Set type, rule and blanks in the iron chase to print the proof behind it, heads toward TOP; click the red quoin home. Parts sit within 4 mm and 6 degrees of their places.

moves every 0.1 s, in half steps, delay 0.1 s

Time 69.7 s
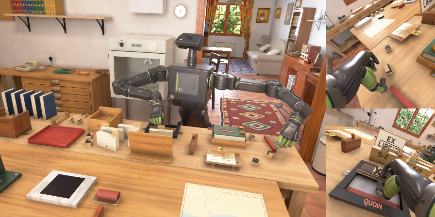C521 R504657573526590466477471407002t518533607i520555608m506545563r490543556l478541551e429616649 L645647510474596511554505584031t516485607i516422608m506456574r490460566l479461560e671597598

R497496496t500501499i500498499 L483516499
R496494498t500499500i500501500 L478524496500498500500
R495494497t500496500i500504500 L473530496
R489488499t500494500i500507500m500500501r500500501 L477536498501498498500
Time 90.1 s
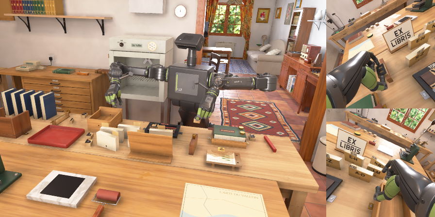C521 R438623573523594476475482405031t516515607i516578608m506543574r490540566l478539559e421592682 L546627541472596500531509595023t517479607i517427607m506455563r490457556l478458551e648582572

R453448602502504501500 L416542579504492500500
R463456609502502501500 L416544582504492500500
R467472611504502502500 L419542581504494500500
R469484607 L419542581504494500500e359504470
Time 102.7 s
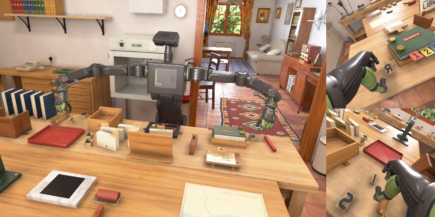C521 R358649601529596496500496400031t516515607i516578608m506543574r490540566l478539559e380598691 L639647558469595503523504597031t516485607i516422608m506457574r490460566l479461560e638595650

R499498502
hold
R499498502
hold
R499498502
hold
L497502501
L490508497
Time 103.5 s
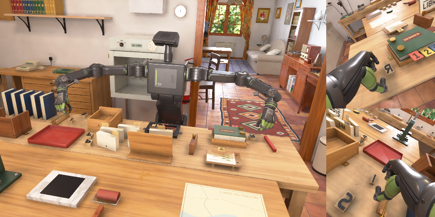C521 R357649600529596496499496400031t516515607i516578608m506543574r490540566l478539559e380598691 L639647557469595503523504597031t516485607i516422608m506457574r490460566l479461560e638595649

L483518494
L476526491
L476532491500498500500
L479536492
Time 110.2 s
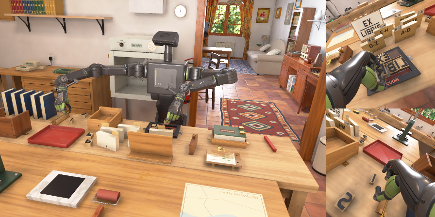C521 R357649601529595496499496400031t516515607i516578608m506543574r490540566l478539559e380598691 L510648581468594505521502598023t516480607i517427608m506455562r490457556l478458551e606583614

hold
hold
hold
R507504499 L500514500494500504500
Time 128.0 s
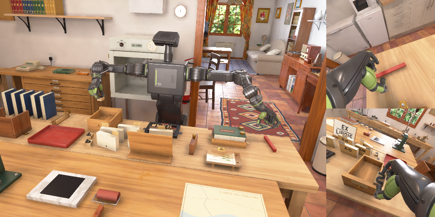C521 R408627610528593479477485404024t516520606i517573607m506545562r489542556l478542551e380597718 L647640545498596471400500507031t516485608i516421608m506457574r490460566l479461560e632590638

R618496468
R618500468498502499500e505452401
R617500469
R615500468
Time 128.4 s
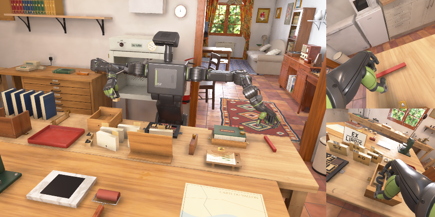C521 R434625603528593476476483404024t516520606i517573607m506545562r489542556l478542551e379589699 L647640545498596471400500507031t516485608i516421608m506457574r490460566l479461560e632591638

R615506468501502498500
R615512468503502499500
R612524469505500498500e561478376
R610532470e570484385
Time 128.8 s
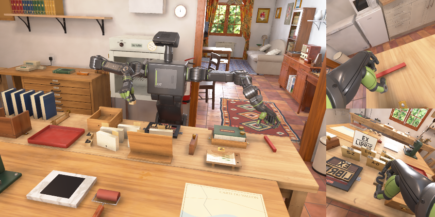C521 R460627595528593477475484405024t516520606i517573607m506545562r489542556l478542551e388580672 L647640545498596471400500507031t516485608i516421608m506457574r490460566l479461560e632591638

R610540470505498498500e581496390
R607544471508498497500e588510400
R608542469508498497500e592518409
R605542470506498496500e595520421
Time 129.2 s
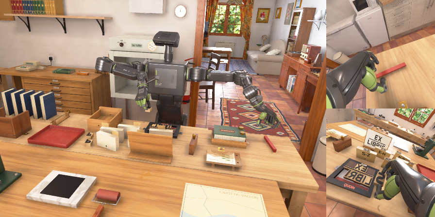C521 R485636588529594482476489404024t516520606i517573607m506545562r489542556l478542551e405579648 L647640545498596471400500507031t516485608i516421608m506457574r490460566l479461560e632591638

R602542471506498496500
R600540472508498497500
R589534476507498499500
R572528479505498498500e575520469
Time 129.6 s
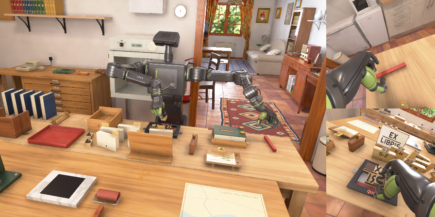C521 R509646581531594488478495403024t516520606i517573607m506545562r489542556l478542551e426585632 L647640545498596471400500507031t516485608i516421608m506457574r490460566l479461560e632590638

R551520487504498497500
R530510492503500499500
R515502496
hold
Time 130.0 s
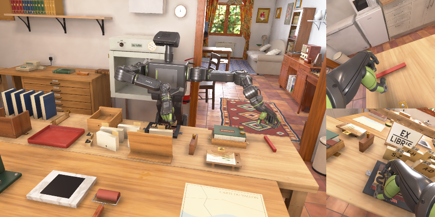C521 R521651578532595492479499402024t516520606i517573607m506545562r489542556l478542551e438588627 L647640545498596471400500507031t516485608i516421608m506457574r490460566l479461560e632590638

R498498504
Rt502506498i500494499r500501500
hold
hold
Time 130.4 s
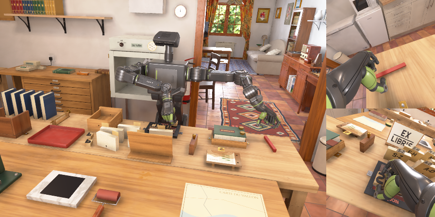C521 R522651577532594492478499402024t517520606i517573607m506545562r489543556l478542551e439588627 L647640545498596471400500507031t516485608i516421608m506457574r490460566l479461560e632590638

R496498503
hold
hold
hold
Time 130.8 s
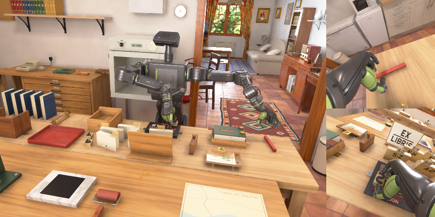C521 R522651577532594492478499402024t518520606i516573608m506545562r490543556l478542551e439588627 L647640545498596471400500507031t516485608i516421608m506457574r490460566l479461560e632590638

R497500501499498502500
R496504500496496503500
R496506498496496505500
R496506498496496505500
R496508500
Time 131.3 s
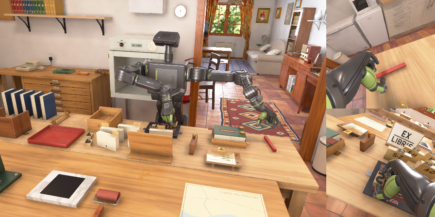C521 R521653577530595491481497402024t518520606i516573608m506545562r490543556l478542551e439589627 L647640545498596471400500507031t516485608i516421608m506457574r490460566l479461560e632590638

R496510500500500500500t499506498
R496508500
R493504501
R491504500497500501500
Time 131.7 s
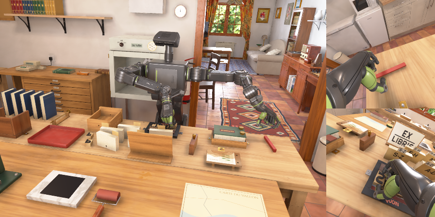C521 R521655576529595490482496402024t517520606i516573608m506545562r490543556l478542551e439590627 L647640545498596471400500507031t516485608i516421608m506457574r490460566l479461560e632590638

R495506502490500502500
R496508503483500503500
R497508501478500505500
R497508501478502505500e515504496
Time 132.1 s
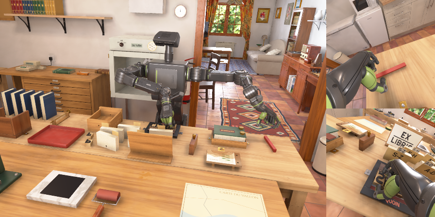C521 R520656576528595484482489402024t517520606i516573608m506545562r490543556l478542551e438592627 L647640545498596471400500507031t516485608i516421608m506457574r490460566l479461560e632590638

Re512500497
R499500502496500500500
R497498501
hold
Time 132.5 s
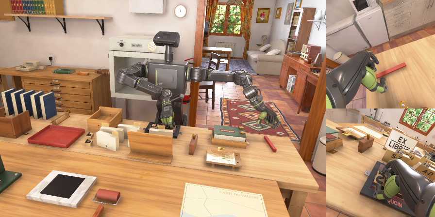C521 R520657575526593474482478404024t517520606i516573608m506545562r490543556l478542551e440593627 L647640545498596471400500507031t516485608i516421608m506457574r490460566l479461560e632590638

Rt500504499i501495499 L499498502t501496499i501505500
Rt499502500i500498500 L504508497t501490499
Rt500499500i500501500 L506522492t501491499i501505500
Rt499497500i499503500 L510538485t500496499i500505500
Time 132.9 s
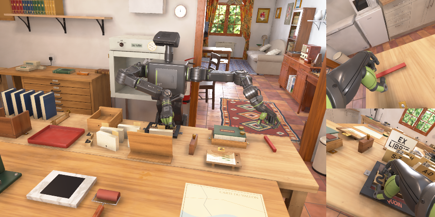C521 R520657575526593474482478404024t517520607i517573608m506545562r490543556l478542551e440593627 L647641545498596471400500507025t516481607i516425608m506457574r490460566l479461560e632591638

R496496503t499495501i499505500 L512550479i500505500
R493484505 L513556482500502500500t500501500
R485470508 L509552486
R464460514t500500499m500499504r500498503l500499503 L507540495i500502500
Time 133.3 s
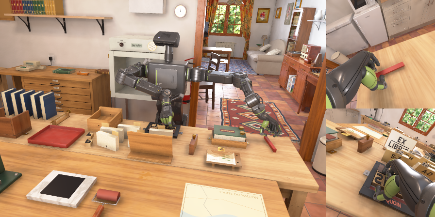C521 R519656575526593474482478404031t516516608i516577608m506545562r490543556l478542551e439592627 L650652540497596471400499508018t516477606i517431608m506457574r490460566l479461560e629594633

R441454521497500501500m500498507r500499503 L500524500498500499500t500497499i500504499m500500499r500500498l500500498
R416448527m500499508r500498507l501498506e424460534 L498510504t501495500i501505500m500500501r499500500l500499500
R401446530497498501500m500499507l501499503e410458548 Li501505500r499500500l500500501
R395444530496498500500m500500505r500500504e404458563 Lt501497500i501505500m500500501r500500501l500500501
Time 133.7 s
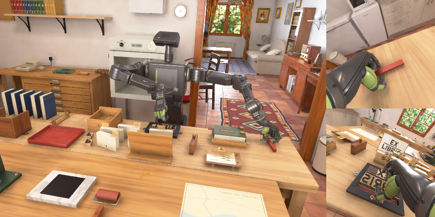C521 R507647579525593473482477404030t516516607i516578608m506543569r490542560l478540554e426585632 L651660539497596471400500508014t517475606i517434607m506457573r490460565l479461559e628596631

R395444530497498501500r500500502l500500502e405462574 Lt500498500i500505500
R395444530499498502500r500500502e409472583 Lt500498500i500505500
R395442530499498502500e413476594 Lt500497500i500505500
R394442531500496500500l501500502e418480607 Lt500496500i501505500
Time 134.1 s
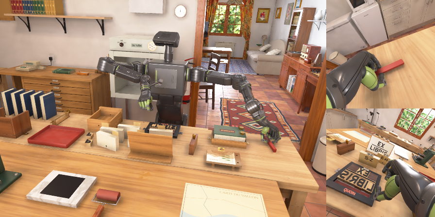C521 R484635585525592471483475405030t516516607i516578608m506543574r490541564l478539557e405577649 L651659539497596471400500508007t517471606i518440608m506457574r490460566l479461560e628596631

R394444536500496500500r500499501e428488614 Li500503500
R395444539m500500501e437498618 Lt500499499i500502499m500500499r500500499
R395442539502496501500e448508619 Lt501497498i501504497m500500497r500500497l500500498
R397444539e458520615 Lt500495497i501506496l501500497
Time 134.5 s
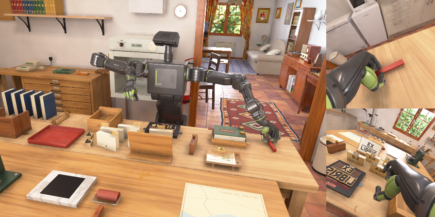C521 R460622592525592471485474405030t516516607i516578608m506543574r490540566l479539559e388575674 L651659539497596471400500508004t517469607i518442609m506457574r490460566l479461560e628596631

R398446542502496501500e469530607 Lt500495497m500500497r500500497
R396450546504496502500 Lt500494497i502508496m500500497r500500497l501499497
R393458548505494503500 Lm500500497r500500497
R393476553506494501500 Lm500500497r500500497l500500498
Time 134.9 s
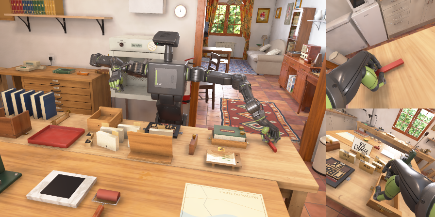C521 R437610601526593474487476404030t516516607i516578608m506543575r490540566l479539559e380582698 L651659539497596471400500508004t518468607i518441608m506457570r490460562l479461557e627596631

R393490553506496501500 Lm500500497r500500497l500500498
R393504553505496503500
R398518551505496503500 Li500508496m500500497r500499497l500499498
R410524544504496500500
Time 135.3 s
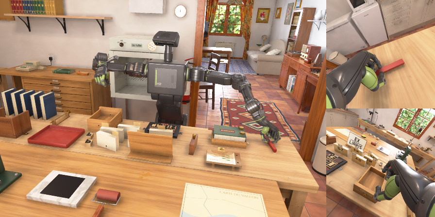C521 R413608613526594479491481402030t516516607i516578608m506543575r490540566l479539559e380594715 L651659539497596471400500508004t519468607i520441609m506457567r490460559l479460554e627596631

R426524534504496500500
R447520523504498502500e507524519 Lm500499498r500499499l500499498
R466514515e503516508
R483506507e502508501
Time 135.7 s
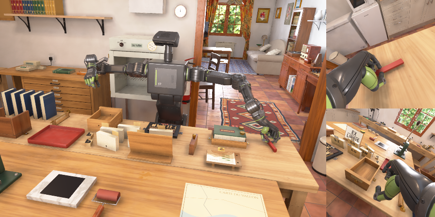C521 R397613621527595483493484402030t516516607i516578608m506543575r490540566l479539559e381601723 L651659539497596471400500508004t518468607i518441609m506456564r490459557l478459552e627596631

Lm500499499r499499499
hold
hold
L499498502
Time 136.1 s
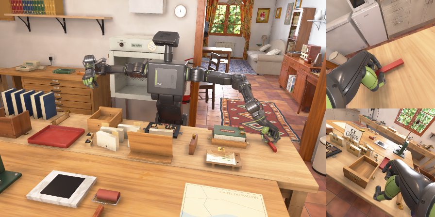C521 R395614621527595483493484401030t516516607i516578608m506543575r490540566l479539559e381603723 L651659539497596471400500508004t518468607i518441609m506455563r490458556l478458551e627596631

hold
hold
R502498501
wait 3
L495482502
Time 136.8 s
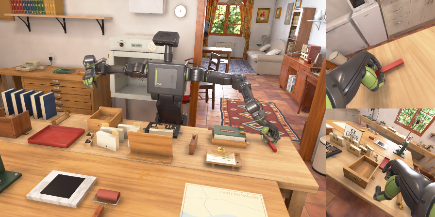C521 R395614621527595483493484402030t516516607i516578608m506543575r490540566l479539559e381603723 L651659539497596471400500508004t518468607i518441609m506455563r490458556l478458551e627596631

L487466505501500498500
L472448511500506496500
L456434519498512495500e519478525
L436422523499518493500e520476532
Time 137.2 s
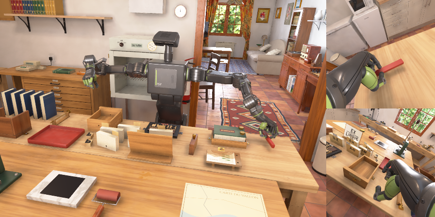C521 R395614621527595483493484401030t516516607i516578608m506543575r490540566l479539559e381603723 L646651541499596471401502511004t518468607i518441609m506455563r490458556l478458551e629594633

L421420526500524491500e518482531
L405434532497530492500e518490531
L394452536497534492500
L386472539499538493500
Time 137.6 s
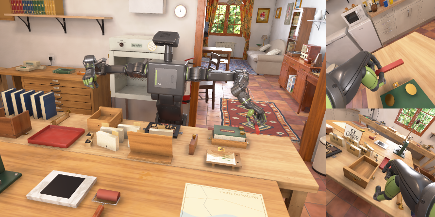C521 R395614621527595483493484402030t516516607i516578608m506543575r490540566l479539559e381603723 L628636547499595469405509530004t518468607i518441609m506455563r490458556l478458551e633590640

L384490540498540495500
L382498539497544496500
L384500538499544497500
L382500539500546500500e500494500
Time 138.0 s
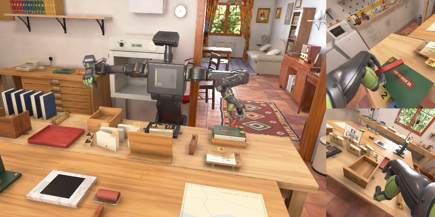C521 R395614621527595483493484402030t516516607i516578608m506543575r490540566l479539559e381603723 L602633555494595468420514558004t518468607i518441609m506455563r490458556l478458551e635591644

L383500537500548500500e496490494
L383498535500550500500e493492488
L383500537501550503500e487492481
L383500537503550504500e482490473
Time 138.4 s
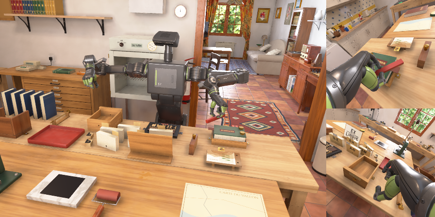C521 R395614621527595483493484402030t516516607i516578608m506543575r490540566l479539559e381603723 L575633564483595473446514583004t518468607i518441609m506455563r490458556l478458551e634590642

L385502536505548503500t499495497i502509495r500499500e476486466
L385508536505546503500e473482463
L383514535507546503500
L388524535508544502500
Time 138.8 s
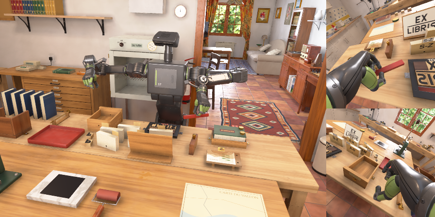C521 R395615621527595483493484402030t516516607i516578608m506543575r490540566l479539559e381603723 L549635573474595484479511597004t517468607i519441609m506455563r490457556l478458551e629586635

L389534533508542502500
L391542532508540502500e442498441
L396542532510536503500e435498442
L411538528509526500500e438502448
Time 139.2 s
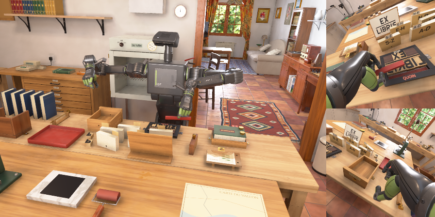C521 R395614621527595483493484402030t516516607i516578608m506543575r490540566l479539559e381603723 L524643581471596499510504599004t517468607i519441609m506455563r490457556l478458551e618585622

L427532523507520499500e443508457
L448520517504514500500e458506471
L467512513502508501500e471504482
L485506508502504501500
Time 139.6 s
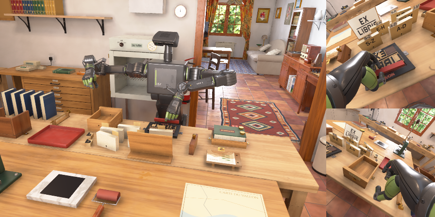C521 R395615621527595483493484401030t516516607i516578608m506543575r490540566l479539559e381603723 L509650586472596508524499597004t517468607i519441609m506455563r490457556l478458551e605586613

hold
hold
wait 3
L505498498
hold
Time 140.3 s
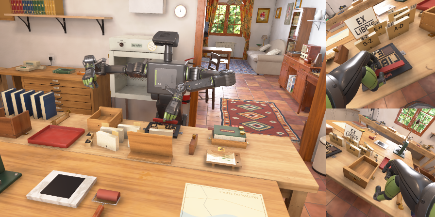C521 R395615621527595483493484402030t516516607i516578608m506543575r490540566l479539559e381602723 L507650587472596509525498597004t517468607i519441609m506455563r490457556l478458551e603586611

hold
L504498502
hold
hold
L503504504494494504500
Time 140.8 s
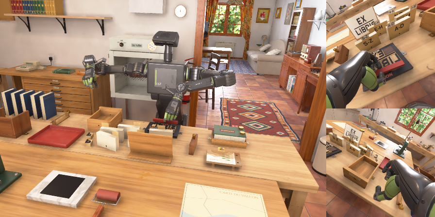C521 R395615621527595483493484402030t516516607i516578608m506543575r490540566l479539559e381602723 L508650586472596509525498597004t517468607i519441609m506455563r490457556l478458551e603586612

L501508503490490506500
L501510503488490506500
L501508503485494499500
L499508502484498497500
